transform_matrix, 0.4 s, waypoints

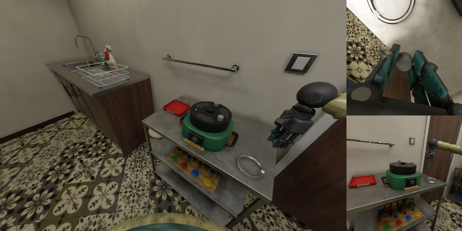R 548 -410 121, 0 0 -100, 100 2 0, 27. Camera 136 11 528, 79 11 -60, 14 -99 0
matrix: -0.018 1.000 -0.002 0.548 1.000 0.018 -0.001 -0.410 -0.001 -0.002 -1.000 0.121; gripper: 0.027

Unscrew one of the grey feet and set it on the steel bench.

matrix: 0.496 0.868 0.001 0.546 0.868 -0.496 0.002 -0.415 0.002 0.000 -1.000 0.031; gripper: 0.000
